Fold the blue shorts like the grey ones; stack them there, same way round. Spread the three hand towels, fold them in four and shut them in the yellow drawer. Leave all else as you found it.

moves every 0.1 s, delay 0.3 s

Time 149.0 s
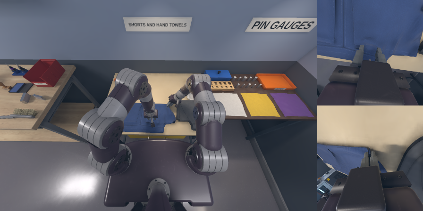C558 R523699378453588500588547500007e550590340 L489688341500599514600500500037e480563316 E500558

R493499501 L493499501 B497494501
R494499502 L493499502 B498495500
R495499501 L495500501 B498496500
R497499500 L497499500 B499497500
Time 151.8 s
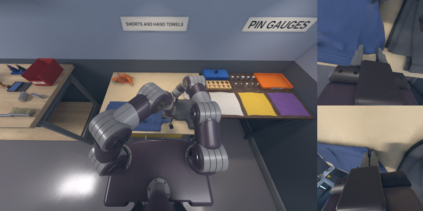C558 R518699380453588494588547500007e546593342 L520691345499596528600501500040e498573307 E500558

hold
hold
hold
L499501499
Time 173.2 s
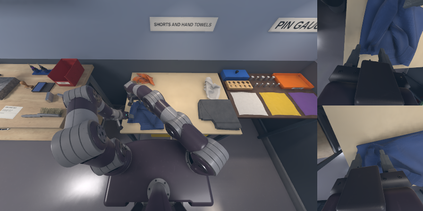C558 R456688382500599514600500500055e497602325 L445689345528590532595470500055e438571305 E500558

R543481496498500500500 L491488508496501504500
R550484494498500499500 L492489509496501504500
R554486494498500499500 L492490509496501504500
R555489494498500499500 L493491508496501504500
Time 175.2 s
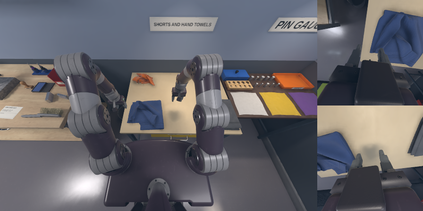C558 R541670372499600502600501500052e545558328 L434671357503600509600497500052e440552320 E500558

hold
hold
hold
hold
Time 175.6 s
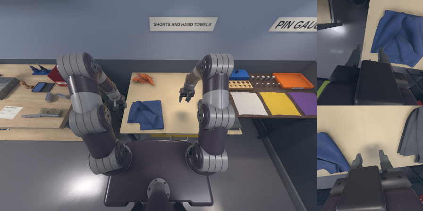C558 R553670370500600500600500500052e551557328 L433671358500600507600500500052e441552321 E500558

hold
R500500499
hold
R500500499
hold
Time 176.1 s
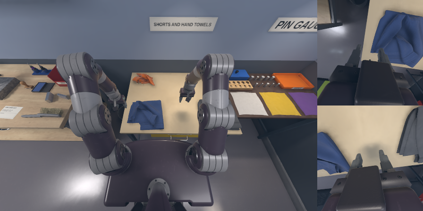C558 R553670370500600500600500500052e552557328 L433671358500600507600500500052e441552321 E500558

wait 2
L508500504500500500497
L516501509500500500496
L523504514
L527507516
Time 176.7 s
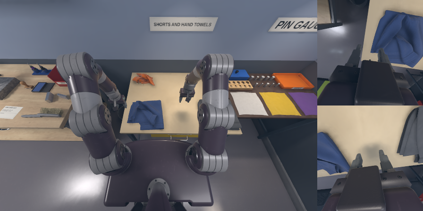C558 R553671370500600500600500500052e551557328 L433671358500600507600500500052e441552321 E500558

L529510516
L527512515
L523515512
L521517510500500500497
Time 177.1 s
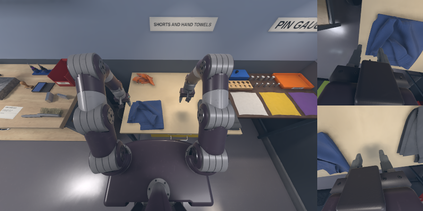C558 R553671370500600500600500500052e551557328 L442673363500600506600500500048e447555324 E500558

L519520508
L516521507
L511520505
L508516502
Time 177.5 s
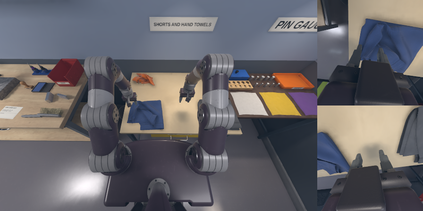C558 R553671370500600500600500500052e551557328 L452679369500600506600500500048e453561330 E500558

L504509500
hold
hold
hold
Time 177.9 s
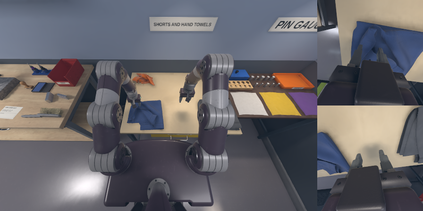C558 R553671370500600500600500500052e551557327 L457688371499600506600501500045e456568334 E500558

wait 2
L499499500
hold
L499500499
hold
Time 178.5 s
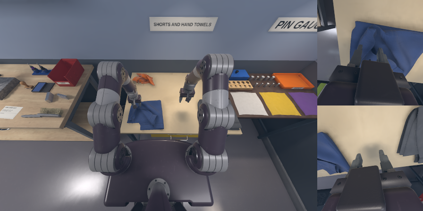C558 R553671370500600500600500500052e551557328 L457688371500600506600500500045e457569335 E500558

hold
L502506501501500500497
L503514504501500500495
L503518505
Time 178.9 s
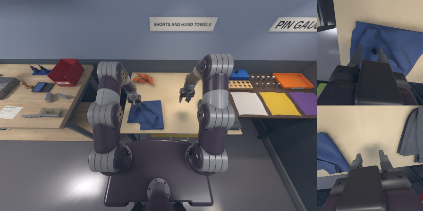C558 R553671370500600500600500500052e551557328 L457689371500600506600500500045e456569335 E500558

L503517504
L502510502
R500499499 L501503500
hold
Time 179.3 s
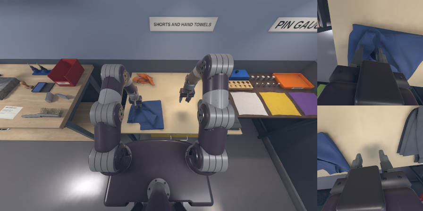C558 R553671370500600500600500500052e551557328 L458694373500600507600500500040e457574337 E500558

hold
hold
L500499499500500500486
hold
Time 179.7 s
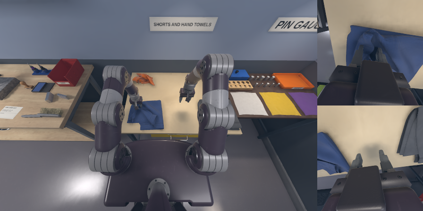C558 R553671370500600500600500500052e551557328 L459696374500600507600500500040e458576338 E500558

hold
hold
L500499499500500500490
L500499499500500500490
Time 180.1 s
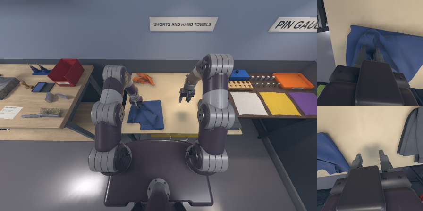C558 R553671370500600500600500500052e551557328 L459696373499600507600500500026e458576338 E500558

L500499500500500500495
hold
hold
L500500499501500500494
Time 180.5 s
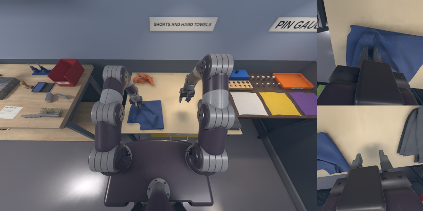C558 R553671370500600500600500500052e551557328 L459696373499600507600501500011e458576338 E500558

L500500499501500500494
hold
hold
L500499499
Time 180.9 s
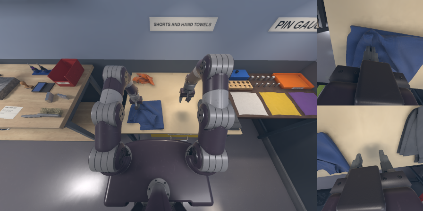C558 R553671370500600500600500500052e551557328 L459696374499600508600501500003e458576338 E500558

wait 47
R494499496500497500496 L499496499500500498500
R488500493500494500494 L498493499499500496500
R481501489500491500500 L496491499499500494500
R476501487500489501497 L494490499500500493500
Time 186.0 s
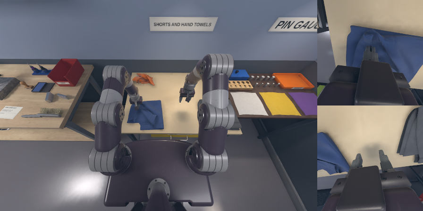C558 R553671370500600500600500500052e551557328 L459696374500600508600500500003e458576338 E500558

R475501486500488501500 L493492499500500493500
R475502486500487500500 L492493500500500492500
R475503486499487500500 L492494500500501492500
R474503487499487500497 L491496500500501492500
